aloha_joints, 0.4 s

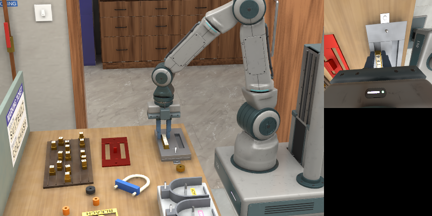R joints -13 4 -31 135 2 42 72, 367 -93 38, 0 -1 -100, -100 2 0, 21. Torso joints 428. Base. Camera 578 1313 737, -13 -91 -39, -99 14 0
[-0.227, 0.064, -0.533, 2.354, 0.038, 0.734, 1.256, 0.19, 0.428, 0.000, 0.000, 0.000]

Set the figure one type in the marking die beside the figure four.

[-0.229, 0.036, -0.532, 2.336, 0.023, 0.776, 1.271, 0.19, 0.429, 0.000, 0.000, 0.000]
